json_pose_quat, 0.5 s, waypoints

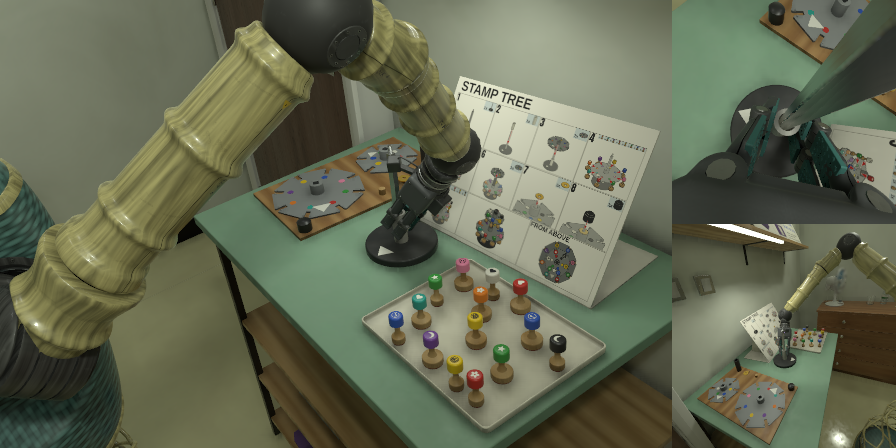R 742 -185 61, -7 59 -81, 99 10 -1, 25. Base. Camera -14 -983 779, 51 67 -54, 73 -67 -15
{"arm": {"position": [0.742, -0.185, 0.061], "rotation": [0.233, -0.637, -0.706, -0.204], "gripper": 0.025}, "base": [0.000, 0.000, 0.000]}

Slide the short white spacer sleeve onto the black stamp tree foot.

{"arm": {"position": [0.721, -0.179, 0.061], "rotation": [0.231, -0.638, -0.705, -0.205], "gripper": 0.000}}
